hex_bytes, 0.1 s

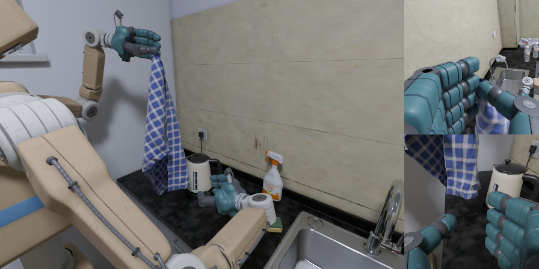R 16 491 670, -56 31 77, 81 1 59, 50, tips 0 -39 180, 43 37 183, 14 37 183, -14 37 183, -43 37 183. L -190 -65 865, 96 20 -18, -23 25 -94, 0, tips 0 23 176, 43 2 181, 14 2 181, -14 2 181, -43 2 181. Camera 1515, -1 34 94, 100 3 0

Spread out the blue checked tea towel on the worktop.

800800800800800800AE3800800800800800800800800800800800800800800800800800800800800800FFF800800800800800800800800800800800800800800800
